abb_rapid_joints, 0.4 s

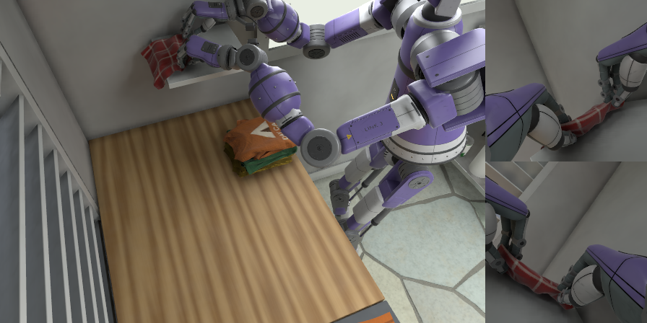R joints 51 21 -14 100 18 -55 13, 650 -176 1195, 66 10 -74, 73 11 67, 0, tips 15 39 125, 21 53 126, 4 53 127, -12 48 122. L joints 67 12 -50 88 5 -49 54, 644 -70 1184, 59 -36 -72, -74 12 -67, 0, tips 16 -35 125, 22 -51 126, 4 -49 127, -12 -47 121. Torso joints 526. Base. Camera 473 818 1823, 1 -62 -78, -100 -1 0
T_ROB_R: MoveAbsJ [50.9,20.5,-14.1,99.8,17.5,-54.8,12.6], vmax, fine, tool0;
T_ROB_R: g_MoveTo 0.0;
T_ROB_R: Set_thumb [14.7,39.0,125.5];
T_ROB_R: Set_index [21.4,53.3,126.4];
T_ROB_R: Set_middle [4.2,53.4,126.6];
T_ROB_R: Set_ring [-12.1,47.7,121.8];
T_ROB_L: MoveAbsJ [67.4,11.8,-50.3,88.0,4.7,-48.6,53.8], vmax, fine, tool0;
T_ROB_L: g_MoveTo 0.0;
T_ROB_L: Set_thumb [15.8,-35.3,125.2];
T_ROB_L: Set_index [22.3,-50.9,125.9];
T_ROB_L: Set_middle [4.5,-48.7,126.6];
T_ROB_L: Set_ring [-12.4,-47.0,121.4];
Set_torso [526.0];
Set_base [0.0,0.0,0.0];

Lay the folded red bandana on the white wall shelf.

T_ROB_R: MoveAbsJ [46.3,23.4,-12.0,108.1,18.0,-60.0,14.2], vmax, fine, tool0;
T_ROB_R: Set_thumb [16.3,57.8,118.6];
T_ROB_R: Set_index [20.2,42.3,122.3];
T_ROB_R: Set_middle [3.9,47.5,122.9];
T_ROB_R: Set_ring [-12.0,48.2,121.4];
T_ROB_L: MoveAbsJ [66.0,12.4,-51.9,95.0,4.8,-54.8,55.3], vmax, fine, tool0;
T_ROB_L: Set_thumb [16.3,-54.1,119.1];
T_ROB_L: Set_index [20.2,-39.3,121.9];
T_ROB_L: Set_middle [4.7,-42.6,123.2];
T_ROB_L: Set_ring [-12.4,-46.8,121.2];
